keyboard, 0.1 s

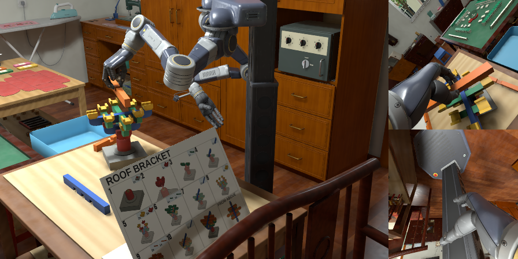R 69 774 1915, 46 13 -88, 30 91 29, 96, tips 15 -12 123, 21 106 124, 4 106 125, -13 107 122, -28 104 102. L -305 498 1583, -1 100 0, 93 1 37, 14, tips 15 -32 124, 23 -61 125, 6 -61 125, -10 -42 56, -22 -42 51. Base. Camera 1606, -1 40 92, 100 3 0

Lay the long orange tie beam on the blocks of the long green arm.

L> f10 x14
